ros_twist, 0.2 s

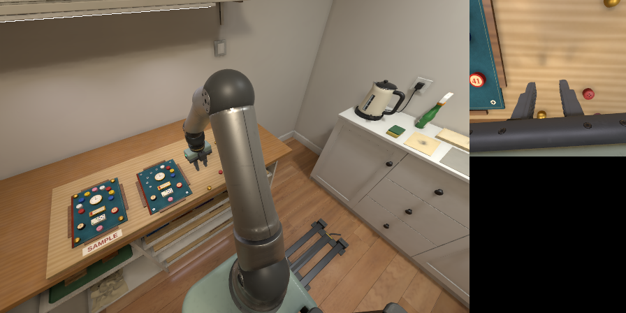R 538 -63 78, 0 0 -100, 7 -100 0, 32. Base. Camera 0 105 700, 58 -39 -72, -56 -83 0

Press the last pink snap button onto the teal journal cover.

twist: {linear: {x: -0.171, y: -0.177, z: -0.001}, angular: {x: 0.01, y: -0.03, z: -0.67}}
gripper: {position: 0.032}
cmd_vel: {linear: {x: 0.000, y: 0.000}, angular: {z: 0.00}}
